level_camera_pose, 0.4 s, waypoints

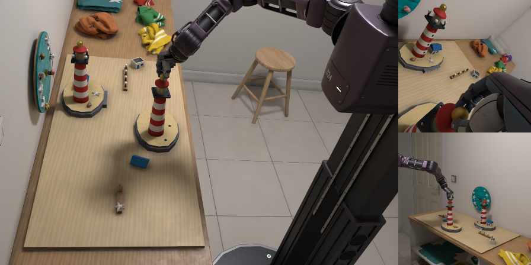R 9 749 1150, 0 100 0, -46 0 89, 13, tips 12 27 104, 19 52 105, 5 53 104, -9 36 47, -18 35 43. Base. Camera 1032, 11 64 76, 99 -17 0
R502687537500600500454500589013t500500500i500500500m500500500r500500500l500500500 B500500500

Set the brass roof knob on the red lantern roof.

R502687538501600500532500595000t502513496i499493497m500493497r500499500
